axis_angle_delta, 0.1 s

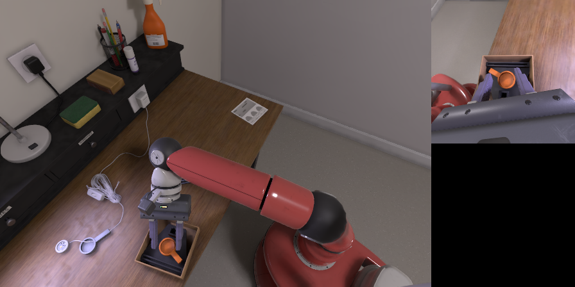R 374 400 51, -45 53 -72, 76 65 0, 48. Camera 188 413 662, 41 -41 -81, -72 -69 -1

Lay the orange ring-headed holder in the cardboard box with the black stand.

position: -1.1 -1.4 3.5; rotation: 0.08 -0.01 -1.00 5.5; gripper: 6.7
